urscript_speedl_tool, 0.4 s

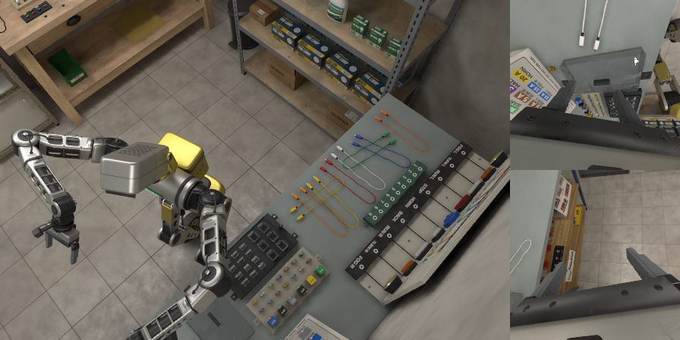R -760 1359 361, -31 79 -53, -86 0 51, 110. L -320 1432 82, 39 91 14, -33 0 94, 70. Base. Camera 2469, -4 89 44, 100 5 0

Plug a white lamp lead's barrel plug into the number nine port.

speedl(in_tool([0.000, 0.000, 0.000, 0.00, 0.00, 0.00]), a=5) # right
rq_move(0) # right
speedl(in_tool([0.094, 0.003, 0.181, 0.01, -0.70, 0.03]), a=5) # left
rq_move(200) # left
set_base([0.000, 0.000, 0.000])
